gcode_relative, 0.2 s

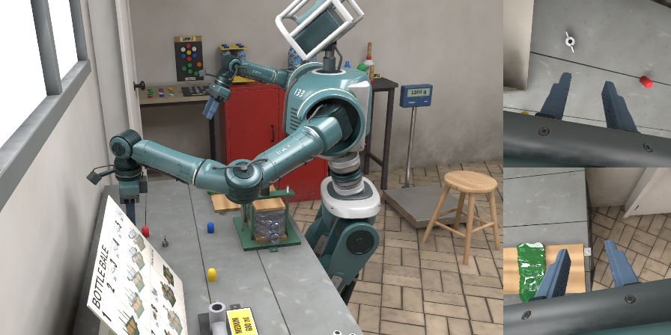R 437 -343 248, 45 16 -88, 35 -94 1, 44. L 577 334 152, 7 -8 -99, 25 -96 9, 40. Base. Camera 235 1473 728, 2 -93 -36, -100 -1 -2

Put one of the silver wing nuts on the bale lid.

T2 G91 G1 X16.4 Y16.8 Z-41.1 A2.9 B3.0 C3.7 S39.6
